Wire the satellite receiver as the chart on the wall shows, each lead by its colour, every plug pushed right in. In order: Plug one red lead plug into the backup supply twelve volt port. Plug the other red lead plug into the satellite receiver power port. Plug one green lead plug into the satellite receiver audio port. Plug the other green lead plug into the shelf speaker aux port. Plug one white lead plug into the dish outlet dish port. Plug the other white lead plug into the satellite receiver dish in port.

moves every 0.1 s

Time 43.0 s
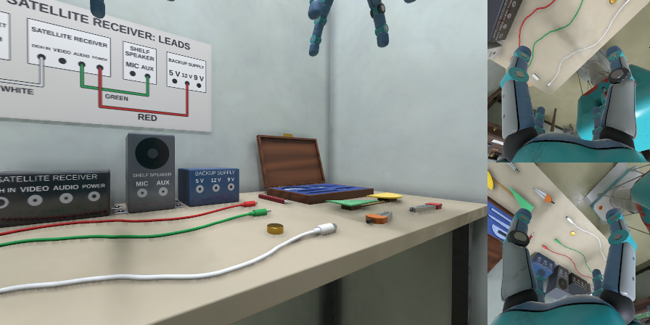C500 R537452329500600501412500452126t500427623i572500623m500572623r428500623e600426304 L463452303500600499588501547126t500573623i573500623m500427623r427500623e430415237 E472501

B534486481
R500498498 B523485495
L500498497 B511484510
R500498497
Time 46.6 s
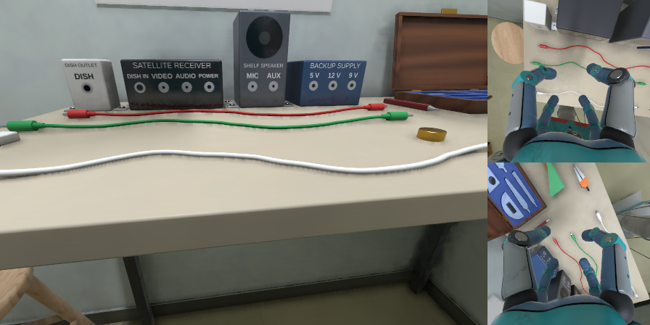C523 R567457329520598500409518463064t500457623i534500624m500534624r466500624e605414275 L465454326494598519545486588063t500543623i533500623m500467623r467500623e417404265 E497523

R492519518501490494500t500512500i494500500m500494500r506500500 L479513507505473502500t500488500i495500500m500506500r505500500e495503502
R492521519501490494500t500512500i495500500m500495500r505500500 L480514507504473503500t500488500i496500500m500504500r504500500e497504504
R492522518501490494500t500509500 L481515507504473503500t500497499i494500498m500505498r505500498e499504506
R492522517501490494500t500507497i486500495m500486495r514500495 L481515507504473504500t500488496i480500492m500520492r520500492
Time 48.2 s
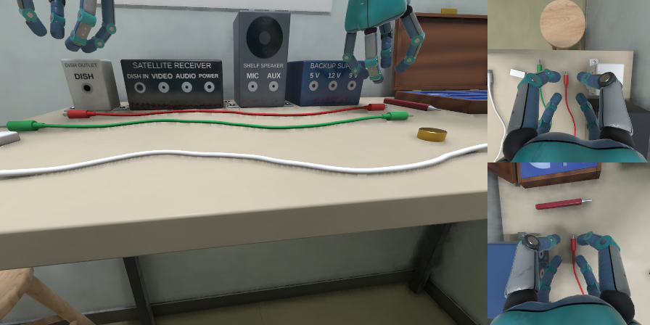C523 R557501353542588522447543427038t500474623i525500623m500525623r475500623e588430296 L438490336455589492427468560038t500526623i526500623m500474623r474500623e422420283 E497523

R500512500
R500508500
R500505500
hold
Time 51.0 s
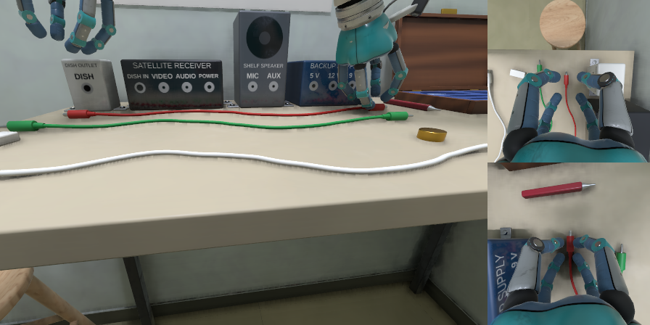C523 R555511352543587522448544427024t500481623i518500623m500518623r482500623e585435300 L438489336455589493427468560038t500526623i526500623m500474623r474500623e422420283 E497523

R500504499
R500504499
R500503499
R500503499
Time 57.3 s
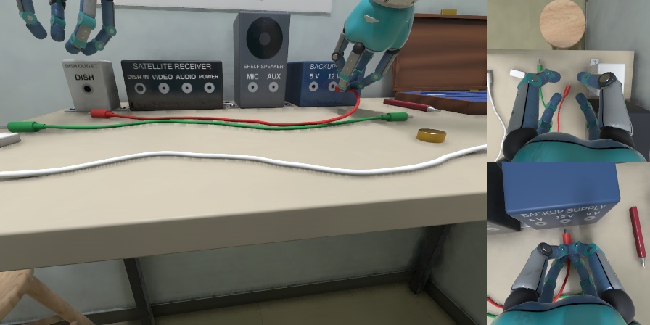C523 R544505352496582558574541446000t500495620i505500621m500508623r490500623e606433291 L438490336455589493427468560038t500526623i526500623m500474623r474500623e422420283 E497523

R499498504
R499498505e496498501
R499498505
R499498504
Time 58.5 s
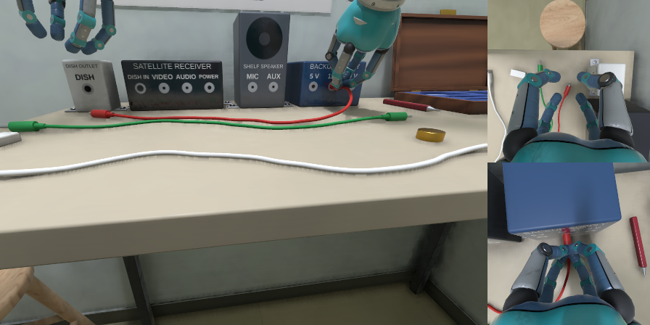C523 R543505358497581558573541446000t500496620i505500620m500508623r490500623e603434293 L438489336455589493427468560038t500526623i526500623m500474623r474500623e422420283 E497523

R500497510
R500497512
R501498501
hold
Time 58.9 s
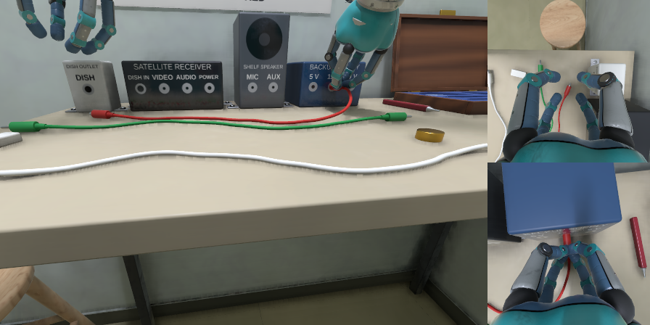C523 R543504358497581558573541446000t500496619i505500621m500508623r491500623e603434293 L438489336455589493427468560038t500526623i526500623m500474623r474500623e422420283 E497523

R500499501501500500500
hold
hold
hold
R502497500501501500500t500518485i470500472m500466468r534500468 L504501499501504500500
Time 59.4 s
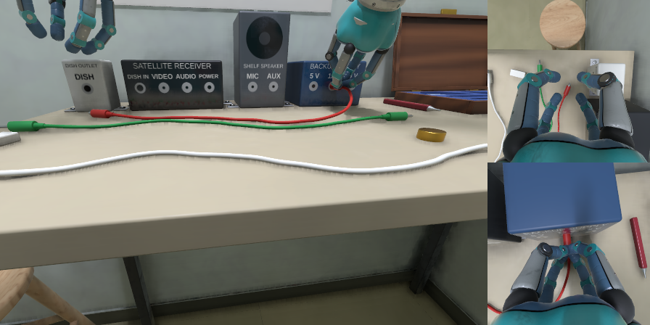C523 R543505358497581558573542446000t500496619i505500621m500508623r491500623e603434292 L438489336455589493427468560038t500526623i526500623m500474623r474500623e422420283 E497523

Rt500504495i487500488m500483485r518500485 L508504497503508500500
Rt500485502i511500500m500508498r493500498 L511511496505514500500
R501496498501500500500t500479504i520500503m500518501r484500501 L513519495506519500500
R501491495t500481504i520500504m500520501r482500501 L512525495506520499500
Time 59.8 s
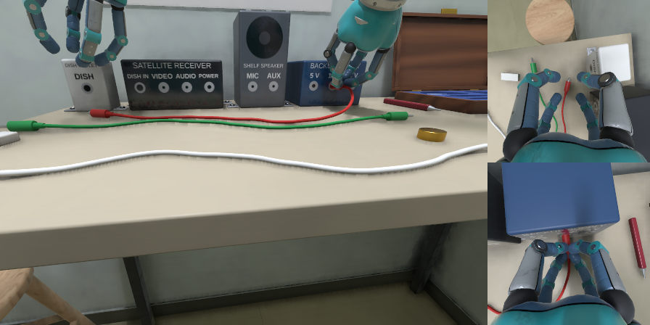C523 R543504358497581559573542446014t500486621i511500620m500512621r486500621e604434292 L442495335455589507440464571038t500526623i526500623m500474623r474500623e422418282 E497523

R501484492m500516502r485500502 L510527496506517499500
R502475488500504500500m500506501r494500501 L506524498504511499500
R502469483499509500500 L503518499502506499500
R503469480498516501500r501500500e494481490 L501509499
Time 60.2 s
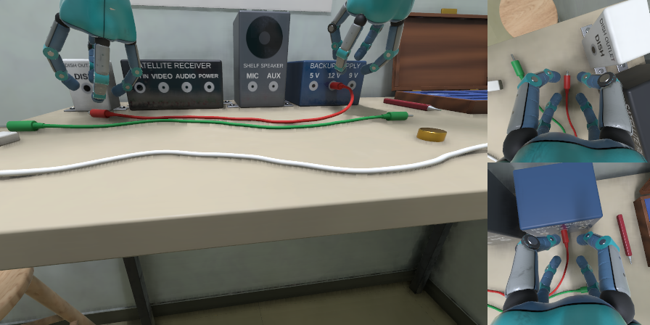C523 R544496354499580559571542443039t500474623i525500623m500527623r473500623e605429288 L445505335458589520453460579038t500526623i526500623m500474623r474500623e421420283 E497523

R504474480497522501500r501500500e487481494 L500502498500501500500
R503482482497525500500
R503488484498527501500
R503493485498527501500
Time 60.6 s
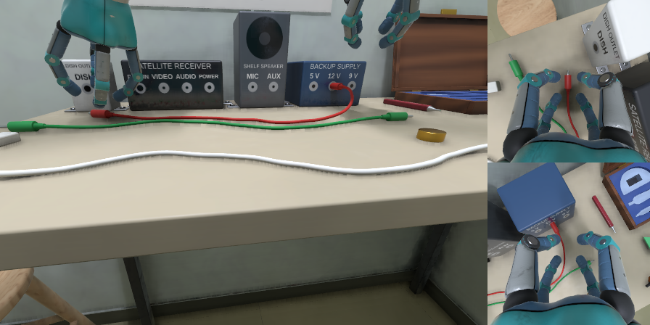C523 R547487346520583552543540419039t500474623i526500623m500526623r474500623e599423287 L445507334459589521454460579038t500526623i526500623m500474623r474500623e421420283 E497523

R503495486497526501500
R503498487497526502500
R503500488498526502500e484496504
R503502488498526502500e484497504
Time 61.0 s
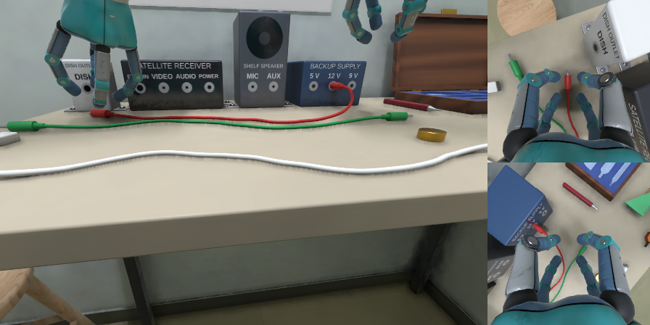C523 R549486340535586537507537408039t500474623i526500623m500526623r474500623e592420288 L445507334459589521454460579038t500526623i526500623m500474623r474500623e421420283 E497523

R503502489498527502500
R504504490499527502500
R503505491499525502500
R502504491499522503500
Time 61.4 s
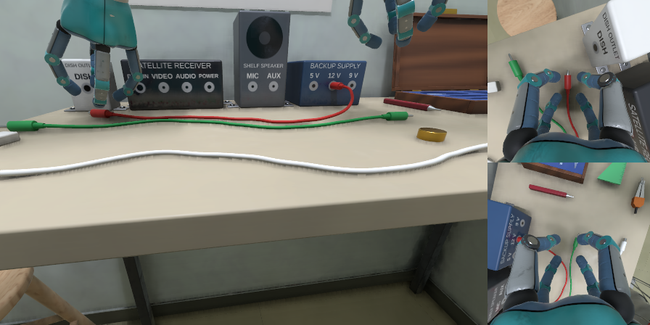C523 R550489335544588519469535412039t500474623i526500623m500526623r474500623e588421290 L445507334459589521454460579038t500526623i526500623m500474623r474500623e421420283 E497523

R502503493499519502500
R502502496500514501500
R500501497500508501500
hold
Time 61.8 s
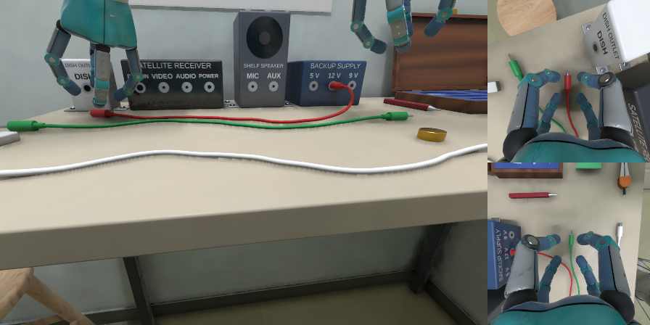C523 R551490333545589509450533420039t500474623i526500623m500526623r474500623e587422291 L445507334459589521454460579038t500526623i526500623m500474623r474500623e421420283 E497523

R500499499500501500500
hold
hold
L500499500t500495500i495500500m500505500r505500500
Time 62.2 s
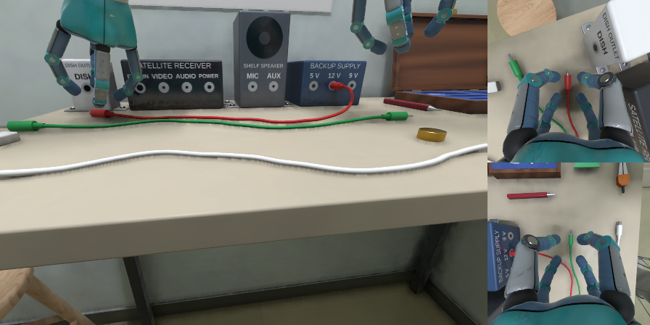C523 R551490333545589508449533421039t500474623i526500623m500526623r474500623e586422292 L445507334459589521454460579038t500526623i526500623m500474623r474500623e421420283 E497523

L501501500
L502503500499500501500t500495500i495500500
L502503499t500499500i498500500m500501500r501500500
L502503499499499500500t500492497i488500495m500512495r512500495
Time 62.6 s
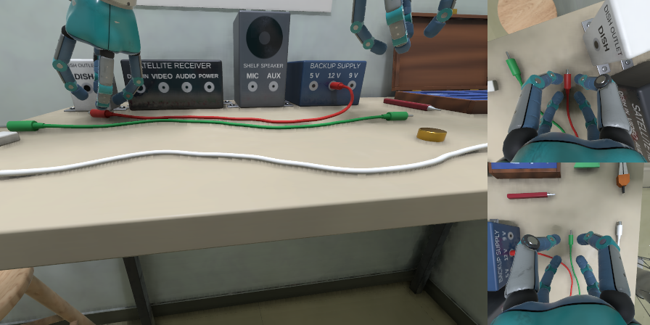C523 R551490333545589508449533421039t500474623i526500623m500526623r474500623e586422292 L446508335458588520454460580029t500521623i521500623m500479623r479500623e422421284 E497523

R500498499 L501504499t500498500i498500500m500502500r502500500
L500504500t500493497i489500495m500510496r510500496
L500504499t500502501i503500502m500497502r497500502
L500504499
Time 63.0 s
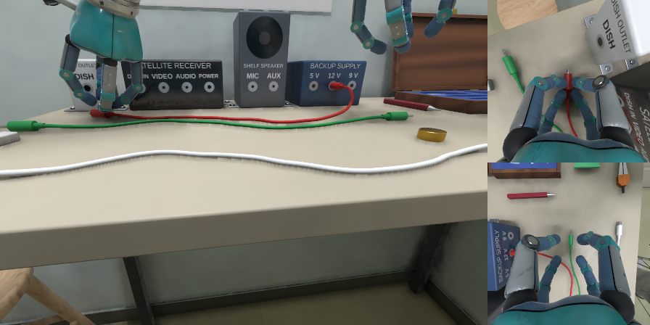C523 R551490333545589508449533421039t500474623i526500623m500526623r474500623e587422292 L446511335458589519454461579018t500516622i514500621m500485621r485500621e423422285 E497523

L500503499t500503502
L500503500
L500504499
L500504499
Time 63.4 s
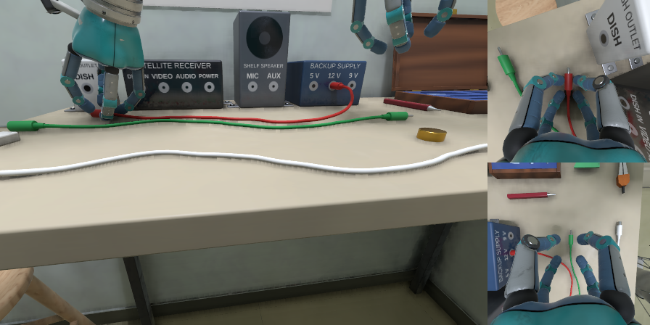C523 R551490333545589508449533421039t500474623i526500623m500526623r474500623e587422292 L446513335458589519454461580023t500519623i518500623m500483622r482500623e423423286 E497523

L500498499
hold
Lm500498501
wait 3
L500499499t500499500i499500500m500500501
L500500499t500495500i495500500m500504500r504500500
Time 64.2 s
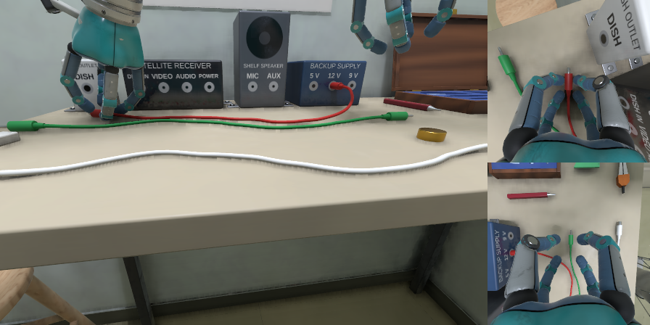C523 R551490333545589508449533421039t500474623i526500623m500526623r474500623e587422292 L446513335458589519454461579023t500518623i518500623m500482623r482500623e423423286 E497523

hold
L500501500t500495500i495500500m500505500r504500500
Lt500495500i495500500m500504500r505500500
Lt500495500i495500500m500504501
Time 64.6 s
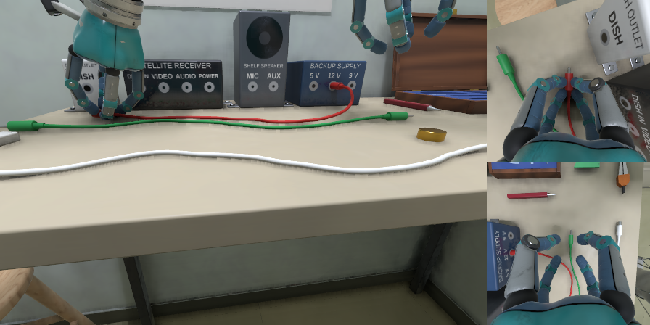C523 R551490333545589508449533421039t500474623i526500623m500526623r474500623e586422292 L446513335458589519454461580012t500513623i513500623m500487623r486500623e423424286 E497523

Lt500498500i495500500m500499501r505500500
L499500499t500494497i492500496m500507497r508500496
Lt500493496i490500494m500508495r509500495
hold
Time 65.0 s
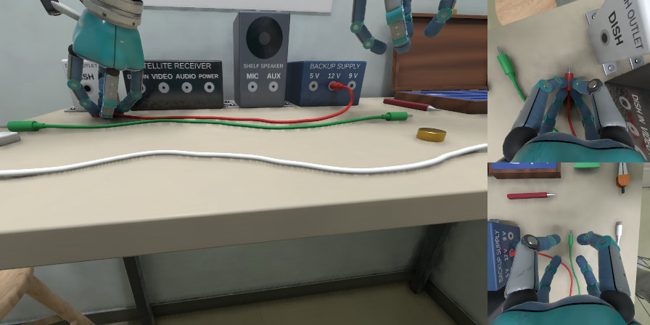C523 R551490333545589508449533421039t500474623i526500623m500526623r474500623e586422292 L446513335458589519454461579010t500511623i512500624m500488623r488500623e423424286 E497523

Lt500494497r507500496
hold
L500500499t500495497m500506497
Li492500496m500506497
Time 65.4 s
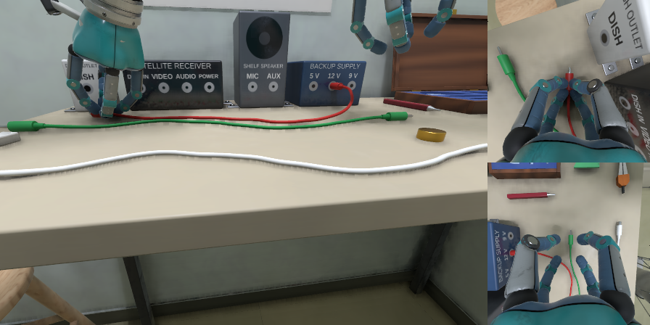C523 R551490333545589508449533421039t500474623i526500623m500526623r474500623e586422292 L446513335458589519454461579007t500510623i510500623m500490622r488500622e423424286 E497523

hold
L500499499
L500494499
L501486500500501500500
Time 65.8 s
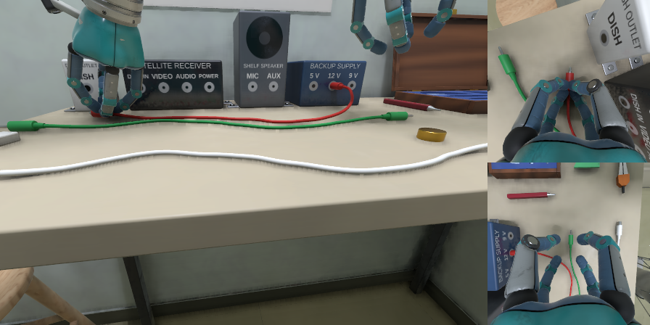C523 R551490333545589508449533421039t500474623i526500623m500526623r474500623e586422292 L446512335458589519454461579004t500508621i507500621m500490622r489500622e423423286 E497523

L504474499500504501500t500497499i494500497m500507497r507500497
L509466499500508501500t500496498i493500496m500508496r508500496
L515466498499514502500i492500496m500509495r509500495
L520469498499519502500t500495497i491500495m500510494r511500494
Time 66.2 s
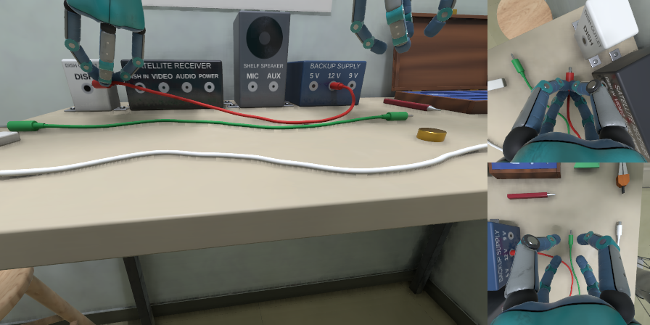C523 R551490333545589508449533421039t500474623i526500623m500526623r474500623e587422292 L450500335459588524465461585003t500507621i507500621m500490622r489500622e423418282 E497523

L524475499499521503500t500494497i490500494m500512493r512500493
L525481499500521503500t500494496i489500493m500513492r513500492
L526487499500522503500t500493496i488500493m500514492r514500492
L526491499500522503500i487500492m500515491r516500491
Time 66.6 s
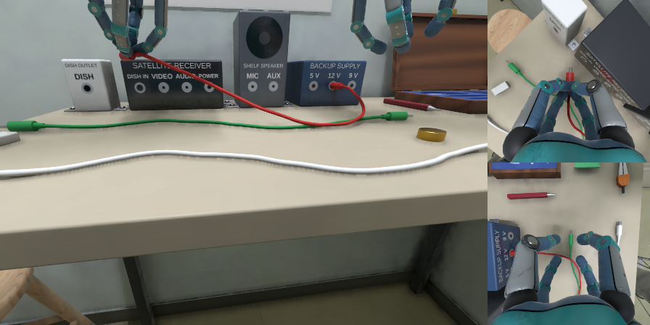C523 R551490333545589508449533421039t500474623i526500623m500526623r474500623e586422292 L461492335465587535495461592002t500506621i506500621m500490622r489500622e425415279 E497523

L526494499500522503500t500492495i486500491m500516490r517500490
L526498500501522503500t500491494i485500490m500517489r518500489e509498499
L526501501501522502500t500490494i484500489m500518488r519500488
L526504501501521502500t500490493i483500488m500519487r520500487
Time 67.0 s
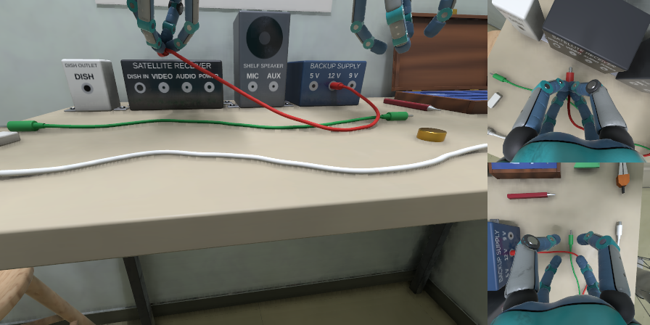C523 R551490333545589508449533421039t500474623i526500623m500526623r474500623e586422292 L473491336475585546528461588002t500506620i506500621m500491622r490500622e429414279 E497523

L525509502501521503500t500489493i482500487m500521486r521500486
L523513503502521503500i481500486m500521484r522500484
L520518505502520502500t500488492m500522484r523500484
L516520507502517501500t500487491i479500484m500523482r524500482
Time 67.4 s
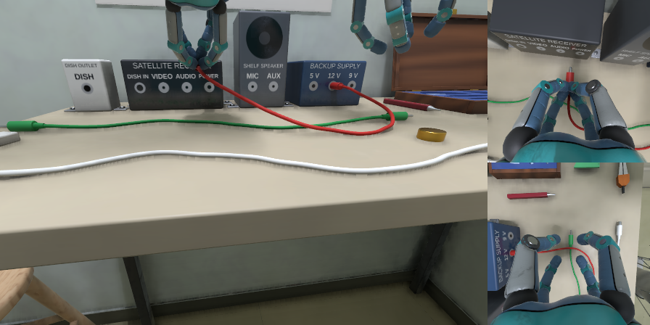C523 R551490333545589508449533421039t500474623i526500623m500526623r474500623e586422292 L482496337485584553552461576001t500505620i506500620m500491622r490500622e432418283 E497523

L509519507501510500500i478500483m500524481r525500481
L503515506t500486490i477500482m500525480r526500480
L501508503t500485489i476500481m500527479r527500479
Lr528500479
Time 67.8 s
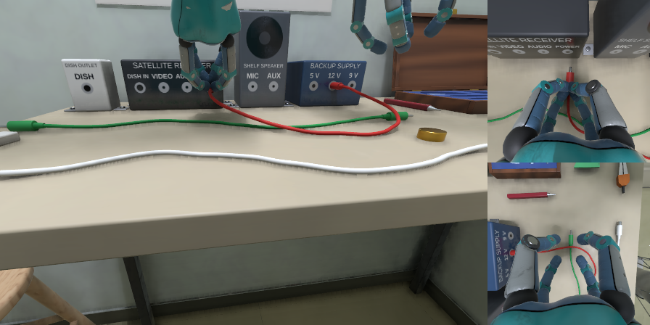C523 R551490333545589508449533421039t500474623i526500623m500526623r474500623e587422292 L486504341492583555561461568001t500505620i505500620m500491622r490500622e433422286 E497523

L500499499
hold
hold
L499498501500498500500
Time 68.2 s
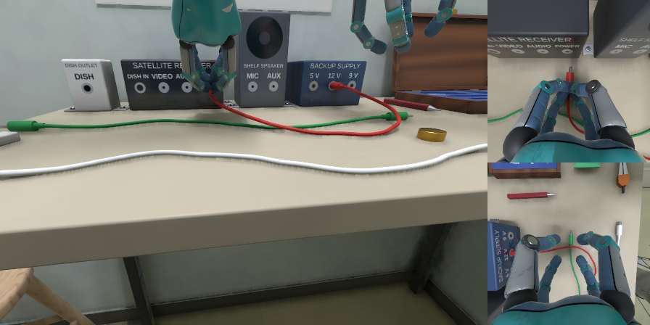C523 R551490333545589508449533421039t500474623i526500623m500526623r474500623e587422292 L486504341492583555561461569000t500505620i505500620m500491622r490500622e433423286 E497523

L498498503500497500500
L498499504500497500500
L498499504500497500500
L499498503500497500500
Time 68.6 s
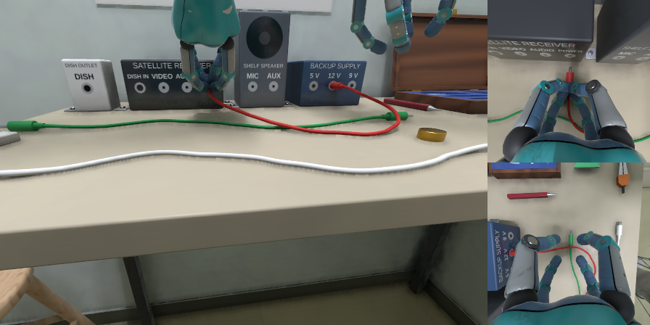C523 R551490333545589508449533421039t500474623i526500623m500526623r474500623e587422292 L485504342489583555558461571000t500505620i505500620m500491622r490500622e434423286 E497523

L499498503
L499498504501498500500
L499498504
L499498504
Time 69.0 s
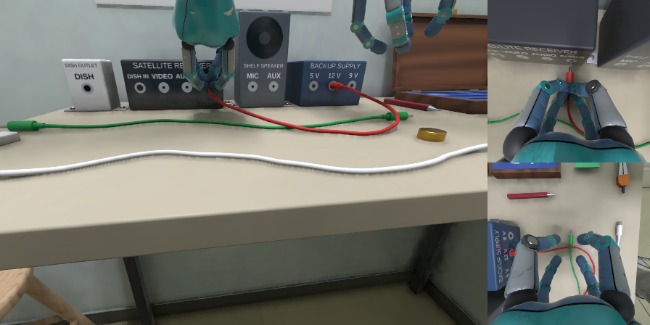C523 R551490333545589508449533421039t500474623i526500623m500526623r474500623e587422292 L485504344488583555556460573000t500505620i505500620m500491622r490500622e434424287 E497523

L499498505
L499498505e503500500
L500499504
L499498504500500501500
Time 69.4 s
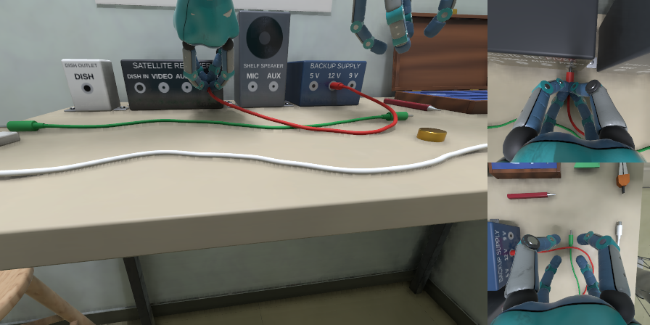C523 R551490333545589508449533421039t500474623i526500623m500526623r474500623e586422292 L484504347488583555556460573000t500505620i505500620m500491622r490500622e435424287 E497523

L498499505
L498499506t500484488i475500479m500528477r529500476
L498499507t500481486i472500475m500531473r532500472
L497499508502499500500t500479483i469500470m500534468r535500467
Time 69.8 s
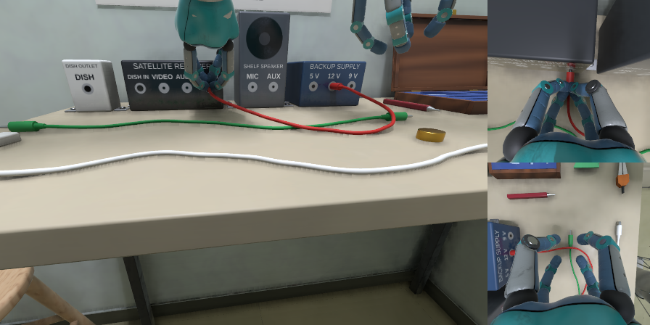C523 R551490333545589508449533421039t500474623i526500623m500526623r474500623e586422292 L484504348487583554556461573000t500505620i505500620m500491622r490500622e435425288 E497523

L496499509t500478481i468500468m500535465r536500465
L496499510
L496499510
L495499510502499501500m500535466
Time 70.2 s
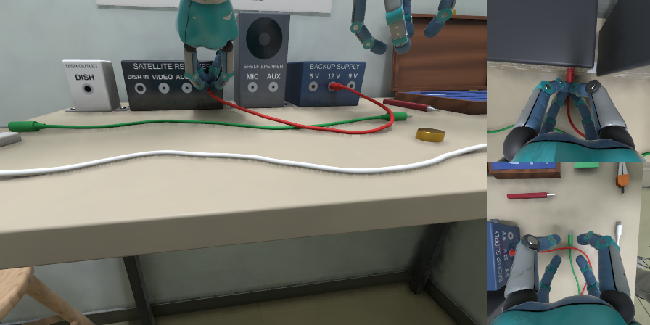C523 R551490333545589508449533421039t500474623i526500623m500526623r474500623e586422292 L484504349488583555556460573000t500504619i505500620m500491622r490500622e435426288 E497523

L495499512
L500500501500500500500
Lt500479482
hold
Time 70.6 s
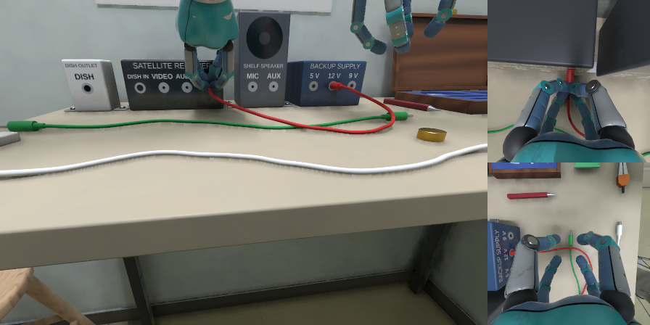C523 R551490333545589508449533421039t500474623i526500623m500526623r474500623e587422292 L484504349487583554556461573000t500504619i505500620m500491622r490500622e435426288 E497523

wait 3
Lt500479483i469500470m500534467r535500466
L500499500t500489491i480500483m500524480r525500479
L500499499t500508500i503500498m500501495r502500495
L500498498t500520504i519500503m500485501r486500501
